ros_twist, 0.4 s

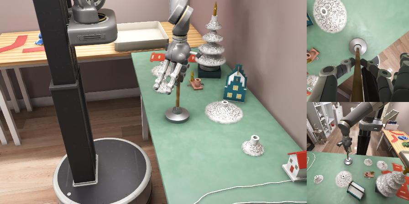R 405 -214 201, 0 0 -100, -72 -70 0, 11, tips 0 -19 176, 30 119 162, 0 15 178, -30 120 161. Camera 147 -1252 793, 12 83 -55, 99 -15 -2

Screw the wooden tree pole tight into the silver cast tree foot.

twist: {linear: {x: -0.001, y: 0.000, z: -0.001}, angular: {x: 0.00, y: 0.00, z: -1.19}}
gripper: {position: 0.000}
thumb: {thumb_x: 0.000, thumb_y: 0.000, thumb_z: 0.000}
index: {index_x: 0.000, index_y: -0.025, index_z: 0.016}
middle: {middle_x: 0.000, middle_y: 0.000, middle_z: 0.000}
ring: {ring_x: 0.000, ring_y: -0.025, ring_z: 0.015}
